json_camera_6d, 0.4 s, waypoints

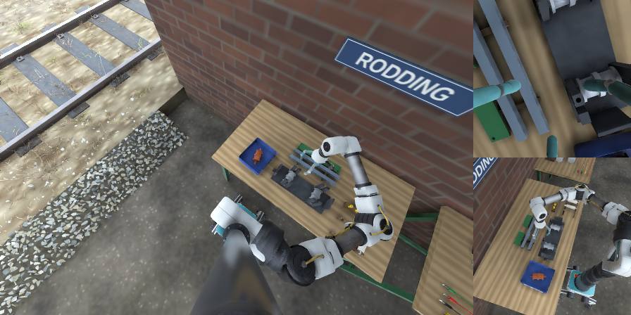R 452 50 1003, 0 36 93, -100 3 -1, 97, tips 0 -55 199, 48 27 200, -47 27 200. Base. Camera 1119, 0 -36 -93
{"arm": {"position": [0.452, 0.050, 1.003], "rotation": [0.030, 0.932, -0.362, -1.000, 0.028, -0.010], "gripper": 0.097, "thumb": [0.000, -0.055, 0.199], "index": [0.048, 0.027, 0.200], "middle": [-0.047, 0.027, 0.200]}, "base": [0.000, 0.000, 0.000]}

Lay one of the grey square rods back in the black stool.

{"arm": {"position": [0.525, 0.032, 1.053], "rotation": [0.512, 0.801, -0.311, -0.859, 0.480, -0.179], "gripper": 0.097, "thumb": [0.000, -0.055, 0.199], "index": [0.048, 0.027, 0.200], "middle": [-0.048, 0.028, 0.200]}, "base": [0.000, 0.000, 0.000]}
